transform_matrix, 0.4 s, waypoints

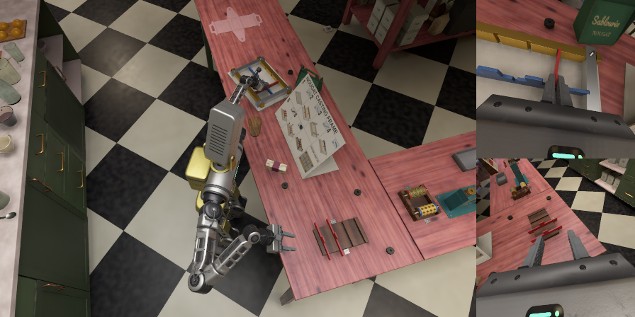R 434 -267 1216, 83 18 -53, 21 -98 0, 46. L 107 796 1005, 55 56 -61, 71 -70 0, 5. Base. Camera 333 -632 2547, -15 47 -87, 97 25 -3
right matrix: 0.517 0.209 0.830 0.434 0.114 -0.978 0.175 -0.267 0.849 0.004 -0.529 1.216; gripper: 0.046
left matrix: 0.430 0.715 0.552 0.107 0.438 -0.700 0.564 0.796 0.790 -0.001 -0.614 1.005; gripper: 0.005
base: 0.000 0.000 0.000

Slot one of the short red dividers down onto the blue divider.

right matrix: 0.517 0.209 0.830 0.434 0.114 -0.978 0.176 -0.266 0.849 0.004 -0.529 1.216
left matrix: 0.433 0.709 0.557 0.107 0.435 -0.705 0.560 0.796 0.790 0.000 -0.613 0.997; gripper: 0.015
